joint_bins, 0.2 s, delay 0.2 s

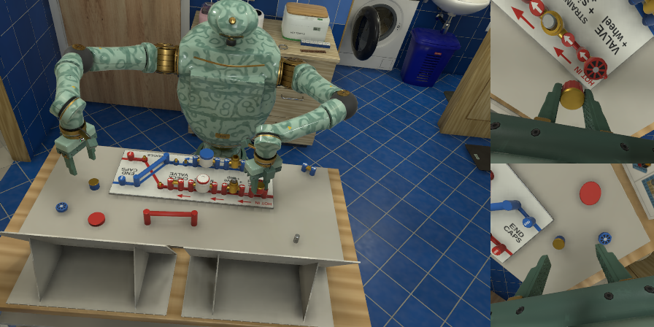R joints 124 55 -109 77 -115 114 -83, 559 -408 173, -1 1 -100, 91 -42 -1, 69. L joints 116 30 -104 94 132 -100 123, 532 142 116, 0 1 -100, -52 85 1, 32. Torso joints 255. Base. Camera 1419 24 1045, -73 5 -68, -3 99 11

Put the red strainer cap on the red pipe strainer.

128 128 128 128 128 128 128 160 134 114 126 131 132 134 153 47 128 128 128 128
